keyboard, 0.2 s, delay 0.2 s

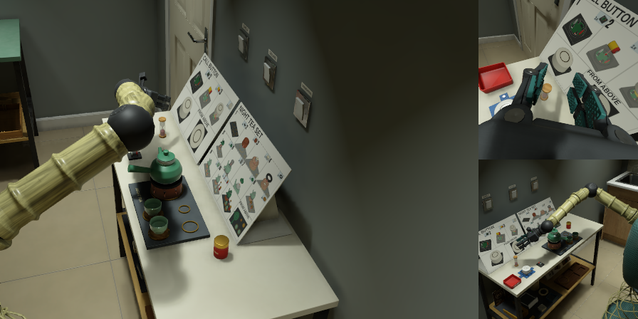R -238 913 1669, 35 53 77, 91 -1 -41, 48. Base. Camera 1099, 4 57 82, 100 -7 0

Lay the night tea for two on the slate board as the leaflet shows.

> d1 f18 w9
